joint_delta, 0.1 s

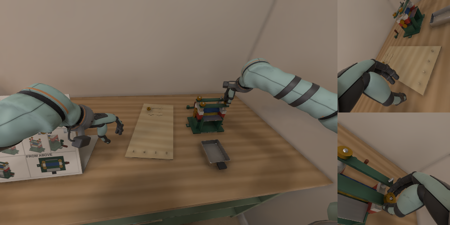R joints 64 89 -37 103 96 -98 89, 550 -422 179, 1 0 -100, 88 -47 1, 20, tips 12 23 104, 20 55 105, 6 56 105. L joints 75 56 -40 125 102 -100 69, 460 85 162, 0 0 -100, -76 65 0, 30, tips 12 -18 105, 20 -61 105, 5 -61 105. Torso joints 203. Base. Camera 176 -23 475, 75 -22 -63, -24 -97 4

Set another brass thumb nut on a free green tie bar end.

R500501500500501499500502t500498500i500502500m500501500 L500500500500500500500499t500499500i500500500m500500500 B500500500
